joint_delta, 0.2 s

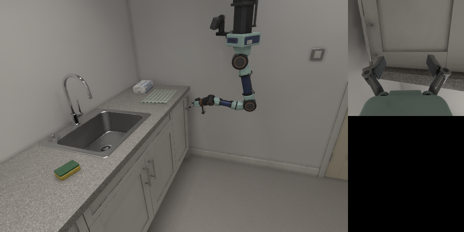R joints -42 -22 122 -29 -38 31, 352 221 802, 85 36 -39, -39 92 0, 96. Torso joints 253. Base. Camera -1025 1179 1531, 78 -45 -44, -53 -85 -7

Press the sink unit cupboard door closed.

done
